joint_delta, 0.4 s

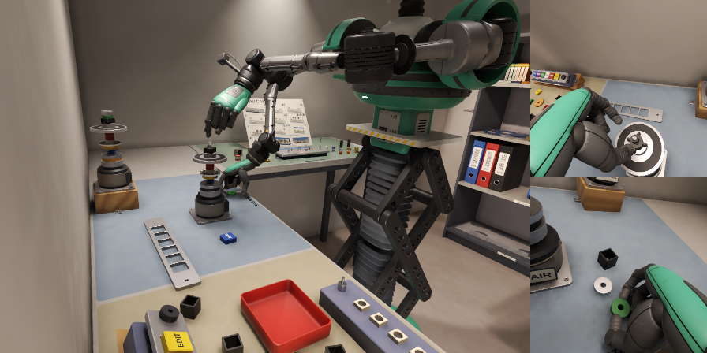R joints 60 64 -111 110 1 -54 142, 413 -271 5, 22 27 -94, 76 -65 -1, 12, tips 17 28 106, 17 65 108, 7 45 63, -10 42 56, -22 42 51. L joints 83 -6 -91 75 -140 93 -53, 516 -152 252, 22 -26 -94, -77 -64 0, 19, tips 15 -23 124, 16 -71 125, 6 -44 74, -10 -40 66, -22 -39 60. Torso joints 349. Base. Camera 798 660 408, -46 -83 -31, -88 47 5

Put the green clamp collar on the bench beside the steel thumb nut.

R489489502483491505509488t500504498i501493497m500500501r500500500l501499501 L476471475447485464507500t500499500i500501500m500500500r500500500l500500500 B500500500
